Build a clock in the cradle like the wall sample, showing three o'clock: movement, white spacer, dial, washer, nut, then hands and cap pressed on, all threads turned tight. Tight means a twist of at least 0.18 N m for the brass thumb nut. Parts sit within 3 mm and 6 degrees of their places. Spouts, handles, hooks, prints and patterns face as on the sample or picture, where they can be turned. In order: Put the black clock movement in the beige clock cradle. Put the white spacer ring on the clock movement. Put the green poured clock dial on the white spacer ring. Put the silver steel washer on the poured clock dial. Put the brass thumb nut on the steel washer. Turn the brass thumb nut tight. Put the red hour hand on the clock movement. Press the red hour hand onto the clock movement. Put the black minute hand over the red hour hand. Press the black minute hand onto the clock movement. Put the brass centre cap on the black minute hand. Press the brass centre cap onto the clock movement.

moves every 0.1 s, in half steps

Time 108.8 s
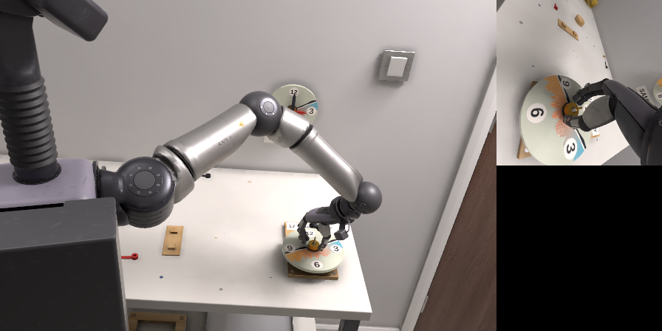C533 R552692468500600500418500557030t513517605i520560605m505560605r492534555e512607464

hold
hold
R497498500
hold
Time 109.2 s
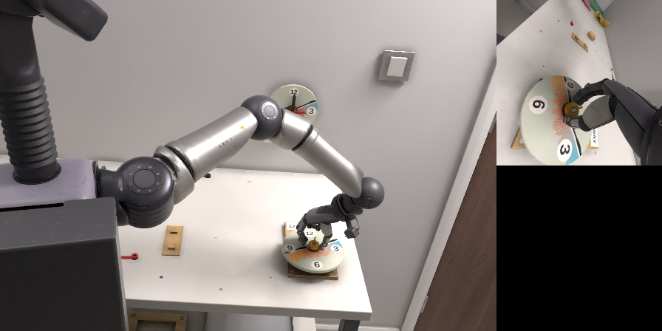C533 R552692468500600499410500544030t513518605i520560605m505560605r492534555e513608464

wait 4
R497498500
hold
hold
R500498500i500496500m500495500
R501498499500502500500
Ri500496500m500495500
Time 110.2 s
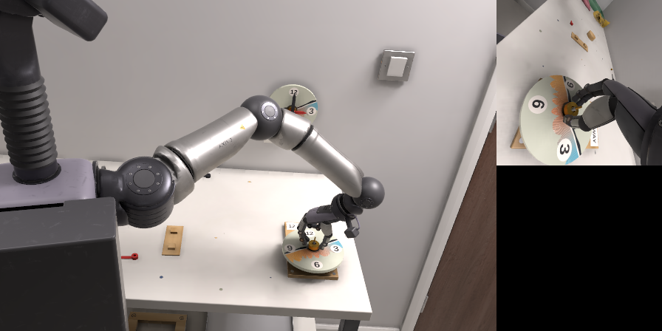C533 R552692468500600499410500544026t513518605i520557605m505556605r492534555e513608464

R501498499501504499500i500496500m500495500
R500498500501504499500i500496500m500495500
R500498500500506500500i500496500m500499500
R499498499500508500500t500503499i499500500m500499499
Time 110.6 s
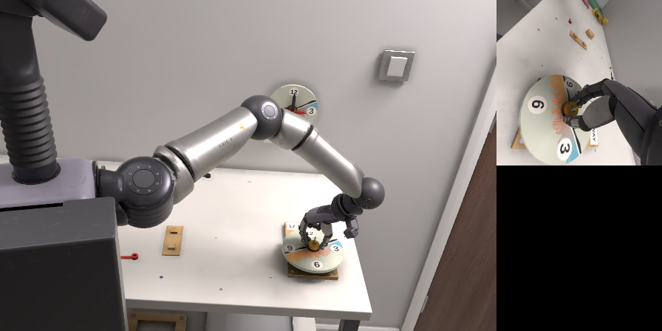C533 R552692468500600500412500547023t513518605i520554605m505554606r492534555e513608464

R499498499500514500500t500508498i499498499m500497498r500500499
R499498499500530500500t500511498i499497499m500495498r500500497
R500498500500554500500t501509499i500496499
R499498501500584500500i500495499m500494498
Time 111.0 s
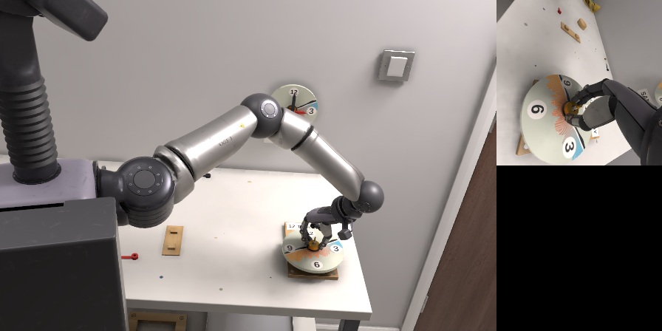C533 R553692468500600500422500562020t512521604i520555605m505553605r492534552e513607464

R499498501500610500500t502507499r500500498e484462501
R499498499500628500500i499496499m500497499r500500498
R499498499500636500500r500500498
R499498499500638500500t502509498r500500498
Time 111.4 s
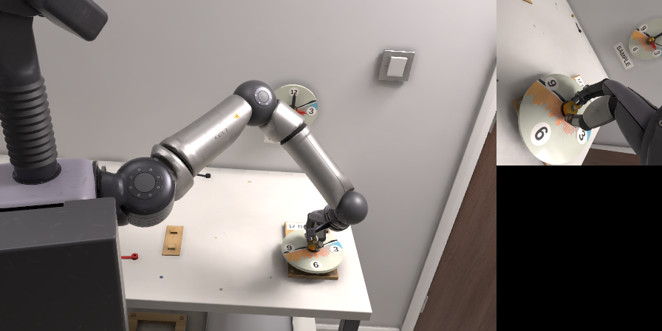C533 R553692468500600500478500598019t512521604i520554605m506551605r492534550e509601465

R499498499500640500500t503510498i499496499m500497499r500500498e455450513
R499498499500640500500t503511497r500501498
R497498500500640500500i500495499
R497500500500638500500r500501499
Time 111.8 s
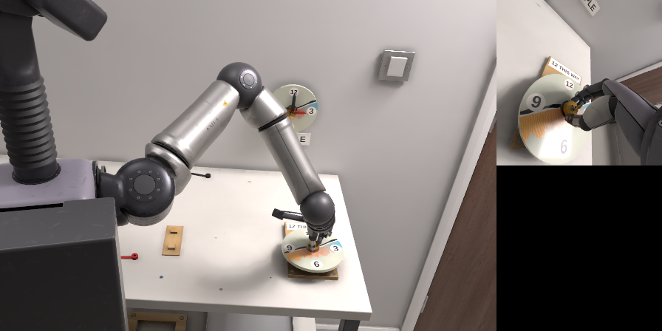C533 R553692468500600500552500586019t512521604i520554605m506552605r492535548e502593467

R497500500500638500500r500501499
R496500499499638499500t504511498
R494500500499640499500
R496500501500640500500
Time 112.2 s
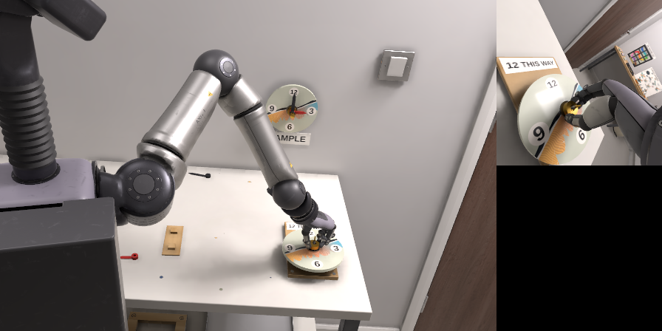C533 R554692467500600500596500526019t512521604i520553605m506551605r492535547e490589472

R494500503500640500500
R494500503500640500500
R496500504500638500500
R496500504500638500500e493544524
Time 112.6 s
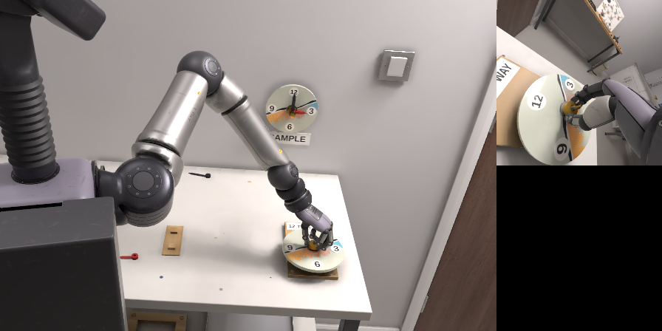C533 R553692467500600500588500452019t512521604i520553605m506551605r492535547e482592476

R496500504501638499500
R496500504500640500500t505511497m499497499r500501499
R497500506500640500500
R499500504500638500500e571556493
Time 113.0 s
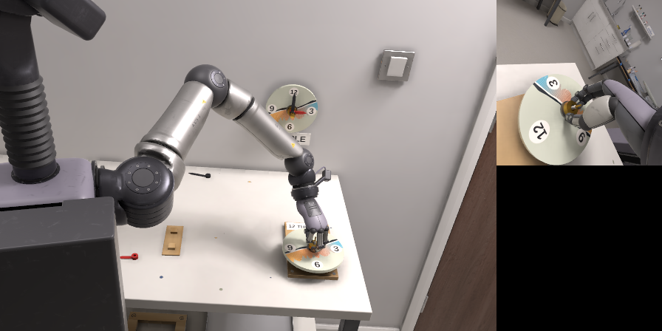C533 R552692467500600500530500405018t512522604i520554605m505552605r492536546e485600479

R499500504500638500500
R500500503500638500500i498494498
R501498501499636501500
R501498501499620501500
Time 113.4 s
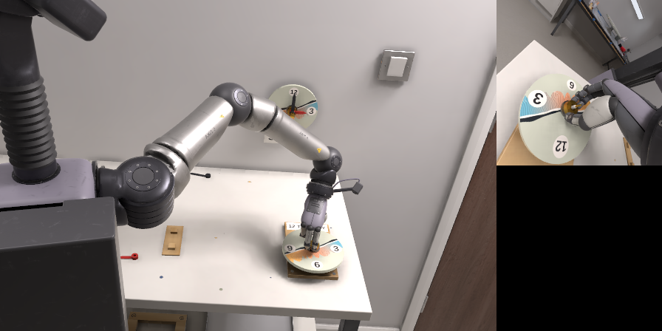C533 R552692468500600500457500410018t513522604i520554605m505551605r492536546e497608476

R503498500499598501500
R501498499500562500500
hold
hold
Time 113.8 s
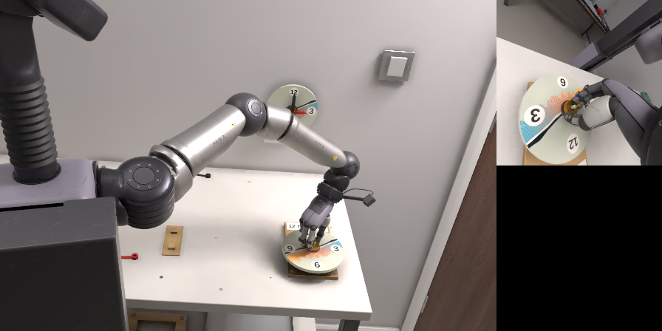C533 R552692468500600500429500430018t514522604i519555605m505551605r492536546e505611472

R501498499500504500500
Rt503506499i500495499m500499500
Rt503507498i499494498m500498499
Rt502508498i499493498
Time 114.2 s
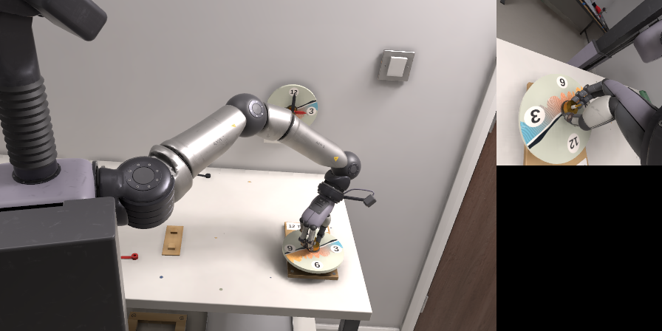C533 R552692468499600500428499430019t514522604i520555605m505552605r492536546e506611471

Rt502507498i499495498
R501498499501498499500t501502500i500498500m500499500
R501498499501492499500t500499500i500501500m500501500
R500498497500472500500t500498500i500502500m500502500
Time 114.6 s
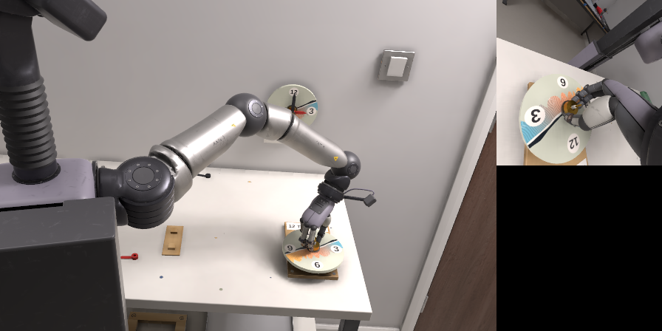C533 R552692468500600500430500429021t513521604i520556606m505553605r492536546e506611471

R500500497500448500500t500497500i500503500m500504500
R499500499500416500500t500496500i500504500m500504500
R499498499500388500500t500498500m500503500
R497496500500372500500
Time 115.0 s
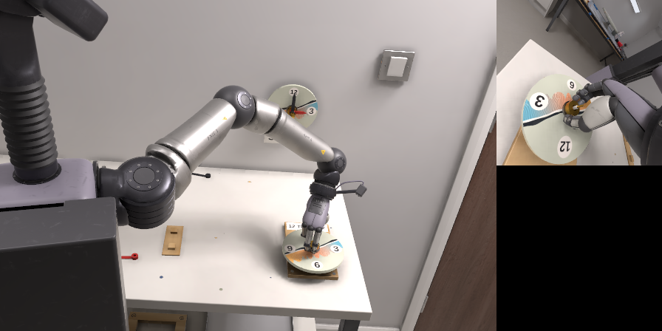C533 R553692468500600500468500405028t513518604i520560605m505557605r492536546e499609475

R497496500499364499500i500501500m500504500r500499502
R499496499499362499500m500503500r500499504e421448519
R500496500500360500500r500499505
R500496500500360500500r500499505
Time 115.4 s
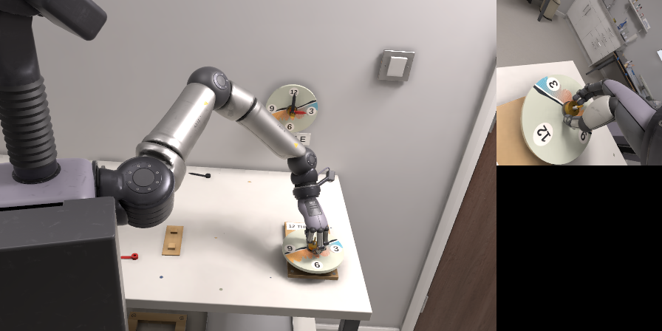C533 R553692467500600500542500409030t513518604i520561605m505560605r492535551e486601479

R500498500500360500500m501500500r500499504
R499498501499360499500r500499504
R499498501500360500500
R497498503500360500500
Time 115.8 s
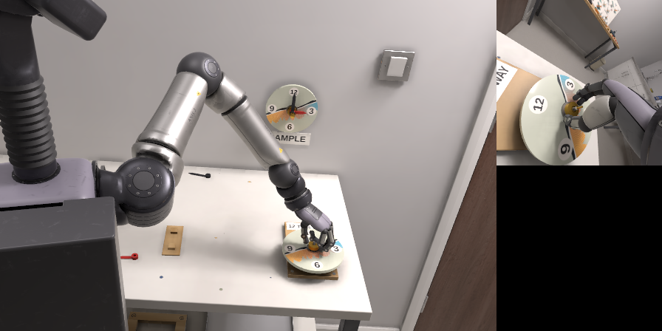C533 R553692467500600499593500463030t513518604i520561605m506560605r492534555e481593477

R497498503501360499500e546468467
R497498503503360500500e560480464
R496498504503360500500
R496498504501360501500
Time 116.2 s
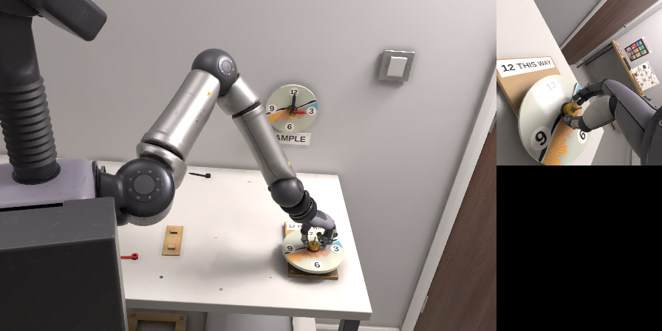C533 R554692468500600499592500538030t513518604i520561605m506560605r492534555e489589472

R494500503501360501500t499501500
R496500501501360501500
R496498499501360501500
R496498499501360501500t499501501
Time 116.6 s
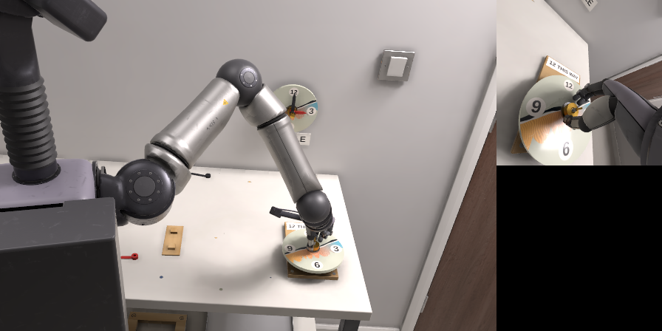C533 R553692468500600500540500592031t513517604i520561605m506560605r492534555e502591466

R496498499501360501500
R497498497500362500500
R497498497500362500500t500502500
R497498497499362501500
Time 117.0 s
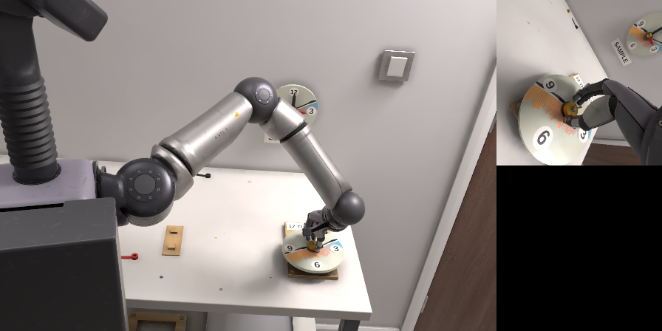C533 R553692468501600500465500594030t512517605i520561605m506560605r492534555e510598463

R496498499499364501500t500502499
R497498497499380501500
R497498497500402500500t500501499
R497498497500438500500
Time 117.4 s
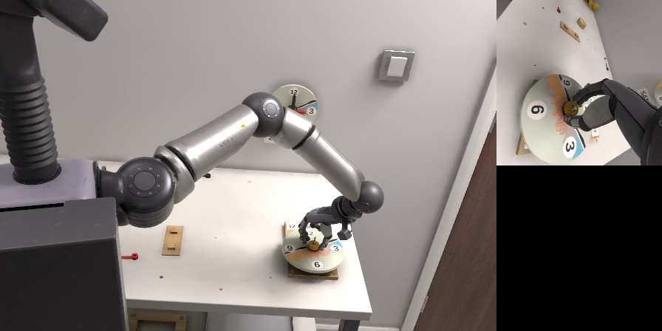C533 R553692468500600500416500554029t513519604i520561605m506560605r492534555e513606463

Rt500499500
R499498499500488500500
hold
hold
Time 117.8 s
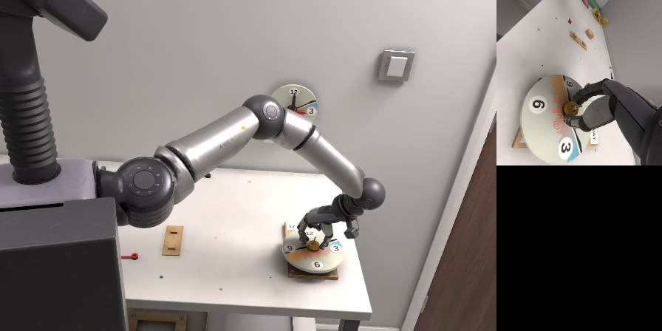C533 R553692468500600500411500546030t512518604i520561605m506560605r492534555e514607463

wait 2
Rt500504500i500495500m500495500
R499498499500502500500
Rt500504500i500494500m500495500
R499498499500504500500t500499500i500494500m500495500
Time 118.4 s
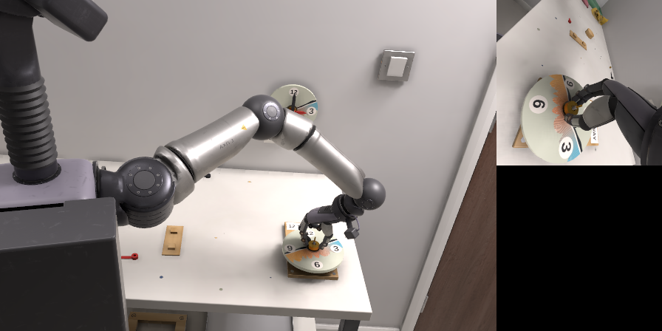C533 R553692468500600500412500547023t512521604i520556606m506556605r492534555e514607463

R497498500500504500500t500501500i500499500m500499500
R499498499500506500500t501506499i500498499m500498499r500500499
R500500500500508500500t501511497i499497498m499497498r500500497
R500500500500514500500t501513497i499495498m499495498
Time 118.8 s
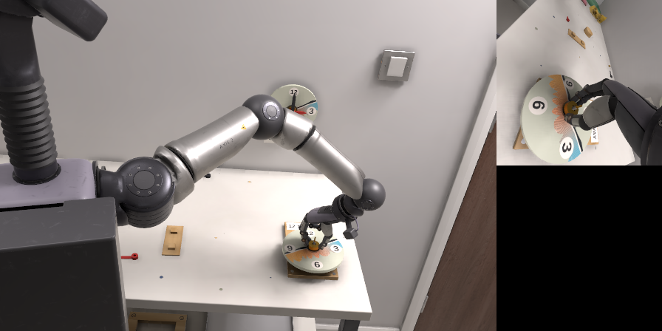C533 R553692468500600500413500549021t513522604i520555605m506555605r492534554e514607463

R497498500500532500500t501511497
R499498501500554500500i499493499m500494498r500500498e497478494
R499498501500584500500r500500498
R499498501500610500500r500500498
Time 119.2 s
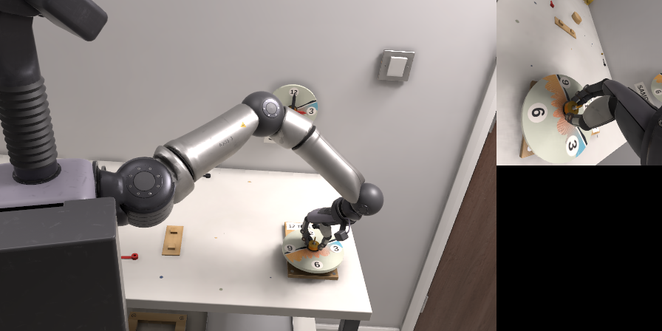C533 R553692468500600500428500569020t512522604i520555605m505555605r492534551e513605462

R500498500499626499500
R500498500499634499500i499495498r500500498
R500498500499636499500e460448511
R500498500501638499500
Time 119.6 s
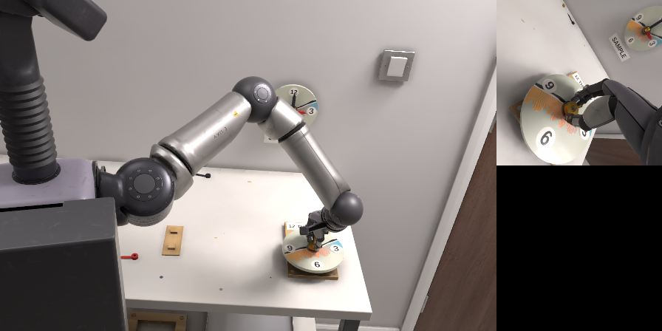C533 R553692468500600500490500599020t512521604i520554605m505554605r492534549e508597464

R501498499501638499500m500496499r500501498
R501498499500638500500
R499498499500638500500
R499498499500638500500
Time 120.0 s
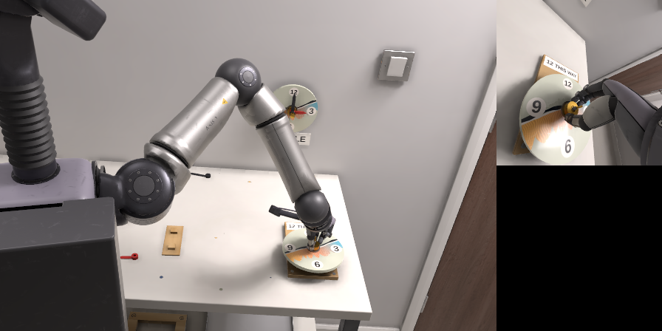C533 R553692468500600500561500579020t512521604i520554605m505554605r492535547e500590467

R499498499500638500500r500501499
R499498499500638500500
R497500497500638500500
R496500499500638500500
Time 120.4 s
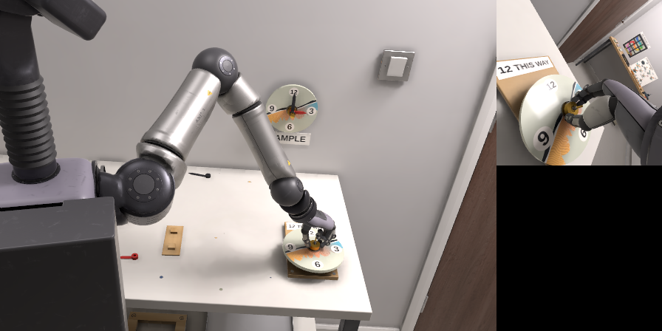C533 R554692468500600500599500516020t512521604i520554605m505554605r492536547e488588472

R496500499500640500500
R496500499500640500500
R496500501500638500500e485550528
R496500501500638500500
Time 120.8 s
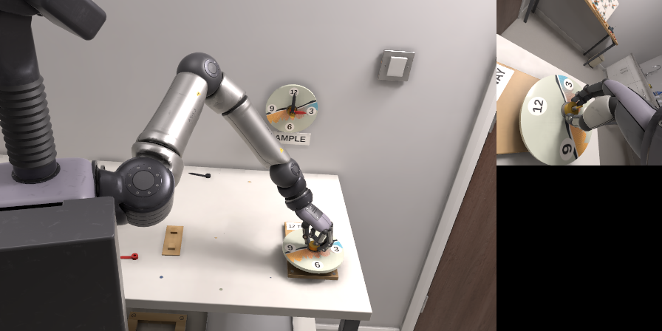C533 R553692467499600500582500443020t511521604i520554605m505554605r492536547e481594478

R496498501499638499500
R499498501499638499500t503512497e554558504
R499498501499638499500
R499498501500638500500
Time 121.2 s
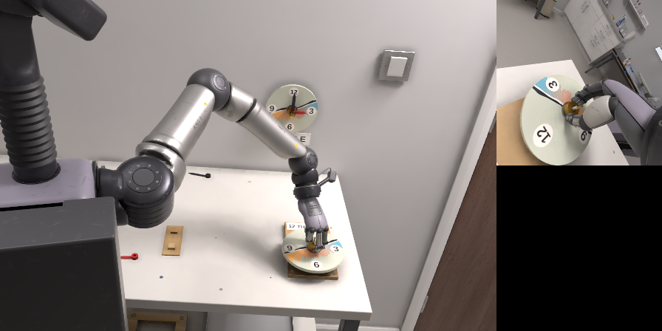C533 R553692467500600500521500402020t512522604i520554605m505555605r492536547e487603479

R499498501500636500500t503511498m500494498
R499498501500634500500
R500498500500618500500
R500498500500596500500
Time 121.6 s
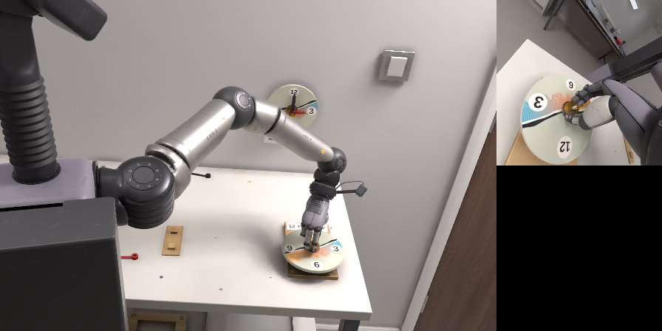C533 R553692468500600500450500413020t513522604i520555605m506555605r492536547e500610475

R500498500500562500500
hold
hold
R499498499500504500500
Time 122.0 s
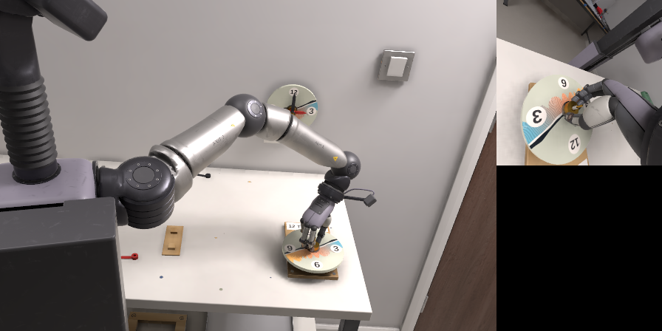C533 R553692468500600500429500430020t513522604i520555605m506555605r492536547e505612472

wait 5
R500498497
hold
hold
R499498499500498500500t501505499i500497500m500497499
R499498499500492500500t501500500i501500500m500499500
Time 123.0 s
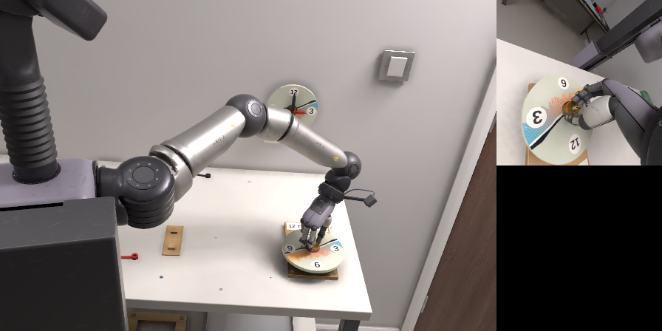C533 R553692468500600500429500430020t513522604i520555605m506555605r492536547e505612472

R499498499500472500500t500499500i500502500m500502500
R500498497500448500500t500497500i500503500m500503500
R499498499500416500500t500496500i499504500m500504500
R499498499500388500500
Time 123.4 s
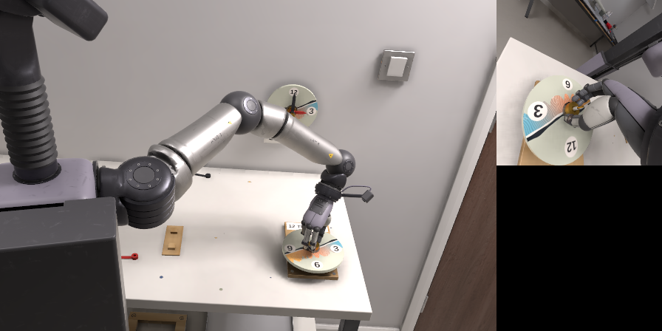C533 R553692467500600500446500416026t513519604i520558605m506558606r492536547e501610474

R497498500500370500500t500499500i500502500m500503500r500499502
R499498499500362500500r500499504
R499496499499360501500r500500505e422448517
R499496499497358500500i500501500r500499505
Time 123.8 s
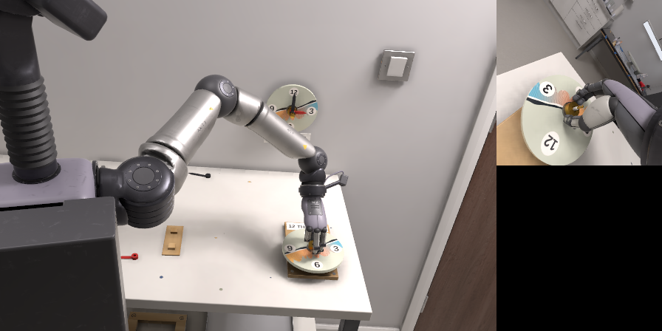C533 R553692467500600500515500401030t513518604i520560605m506561606r492535550e488604479

R500496500499358499500r500499504
R499498501500358500500r500499503
R499498501500358500500
R499498501500358500500
